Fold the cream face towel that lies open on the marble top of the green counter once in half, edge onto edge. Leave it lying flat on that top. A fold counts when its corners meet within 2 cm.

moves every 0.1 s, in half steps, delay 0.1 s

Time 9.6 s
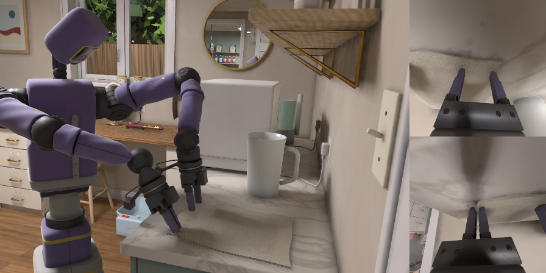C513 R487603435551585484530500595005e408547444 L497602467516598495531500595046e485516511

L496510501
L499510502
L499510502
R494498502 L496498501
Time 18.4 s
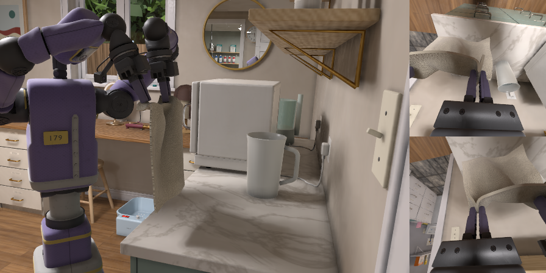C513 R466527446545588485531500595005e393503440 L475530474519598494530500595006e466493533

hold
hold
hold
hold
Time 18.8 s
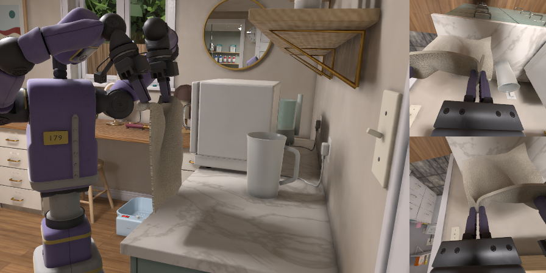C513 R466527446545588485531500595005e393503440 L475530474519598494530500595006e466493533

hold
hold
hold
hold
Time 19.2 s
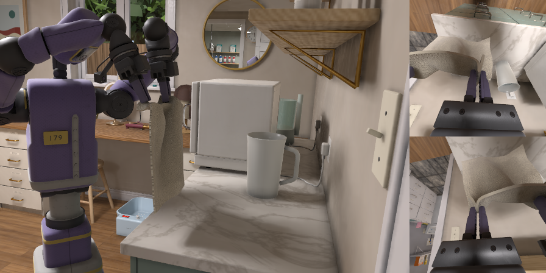C513 R466527446545588485531500595005e393503440 L475530474519598494530500595006e466493533

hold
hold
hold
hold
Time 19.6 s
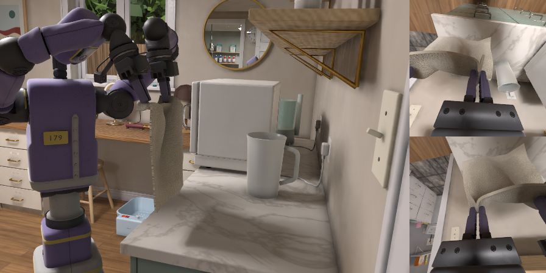C513 R466527446545588485531500595005e393503440 L475530474519598494530500595006e466493533

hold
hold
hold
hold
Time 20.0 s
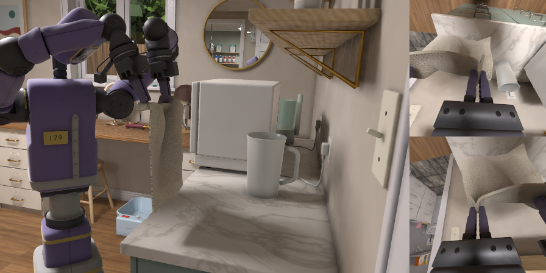C513 R466527446545588485531500595005e393503440 L475530474519598494530500595006e466493533

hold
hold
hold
R488512503500504500500 L492510502499506498500
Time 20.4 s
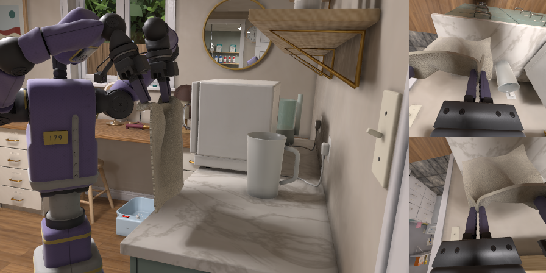C513 R466527446545588485531500595005e393503440 L475530474519598494530500595006e466493533

R487528504500506500500 L492524502499508496500
R501542498499504498500 L508540498499506498500
R524554489498500494500 L526556491
R541566484498498492500 L543566484
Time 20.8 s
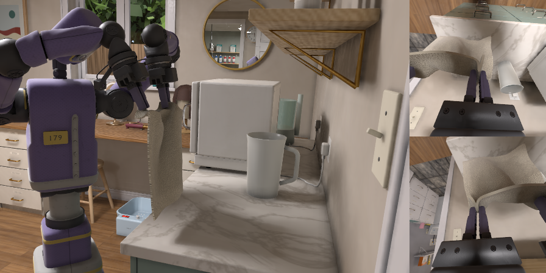C513 R465533446545588484533500594005e392505438 L475535474520598492534500594005e468495534

R551570482497498490500 L551570482
R553570481496496487500 L553570481499500498500
R551570482496496485500 L551570484
R545568483494496485500 L548568485
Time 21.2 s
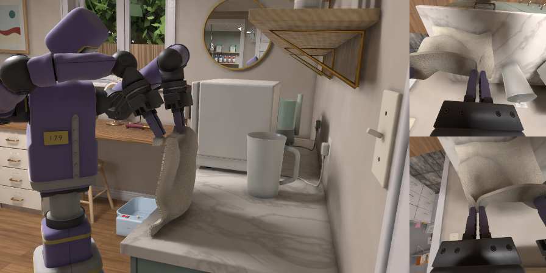C513 R477548442551584483531500595005e398515437 L487551470519598493534500594005e474500530

R541566484494496487500 L544564486
R537560485496496487500 L540558487
R532556487497498488500 L534552488
R525548491497498488500 L526542491
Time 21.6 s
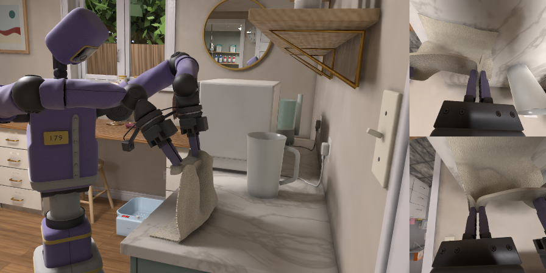C513 R487563438560578482529500596005e403525438 L497566466519598493534500594005e479505524

R517538495497498488500 L521534492
R509530495498498492500 L513526496
R503522497 L506520498
R500510500 L500510500
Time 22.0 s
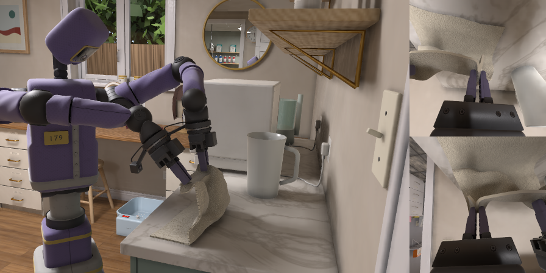C513 R493573436565573482527500596005e405532439 L503574464520598493534500594005e482509520

hold
hold
hold
hold
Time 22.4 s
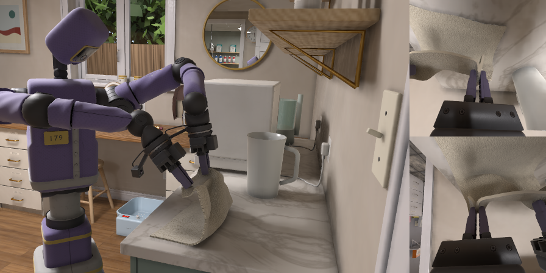C513 R493575436566573482527500596005e406533440 L503576464520598492534500594005e482509519

hold
hold
hold
hold
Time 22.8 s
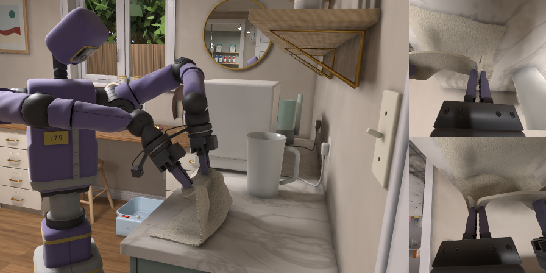C513 R493575436566573482527500596005e406533440 L503576464520598492534500594005e482509519

hold
hold
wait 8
R476520505503506510500 L485520504504502505500
R458544507506512521500 L471542506506504513500
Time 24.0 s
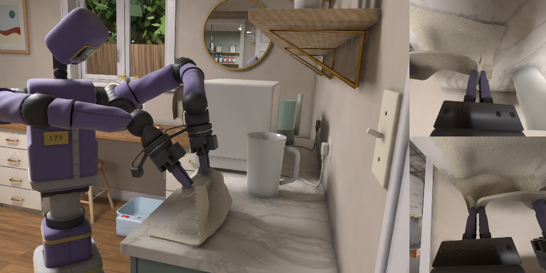C513 R493575436565574482528500596005e406533440 L503576464519598493535500594005e482509519

R454560507507514525500 L465558508506504515500
R456568506508514523500 L465566508506506513500
R464566506507510519500 L473564508505506509500
R474554505504506513500 L483554505502504506500
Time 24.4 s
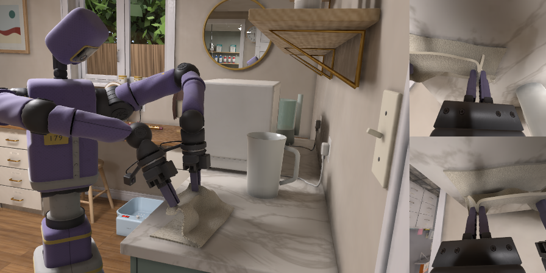C513 R484589437549585481537500593005e406537439 L496590465509600497538499592005e484513515

R485530504502504506500 L488530503
R492508502501502502500 L495506504501500502500
hold
hold
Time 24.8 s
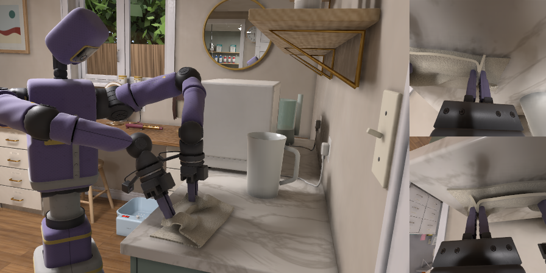C513 R482595437544587481539500592005e406540440 L495596466507600498539500592005e485516513

L496498501
R496494501499500498500 L496494501
R499480502498502494500 L499480498499502496500
R501466502495502489500 L505466495496504493500
R506458500494500485500 L510456493495506491500
